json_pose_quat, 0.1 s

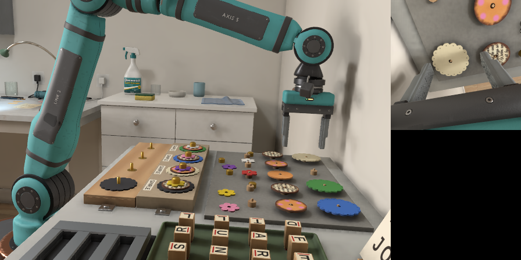R 781 80 57, 0 -1 -100, -97 -25 0, 75. Camera 847 -838 264, -34 92 -21, 93 36 3
{"arm": {"position": [0.781, 0.080, 0.057], "rotation": [0.003, 0.792, -0.611, 0.000], "gripper": 0.075}}

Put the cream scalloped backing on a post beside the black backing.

{"arm": {"position": [0.790, 0.091, 0.042], "rotation": [0.000, 0.792, -0.611, 0.000]}}
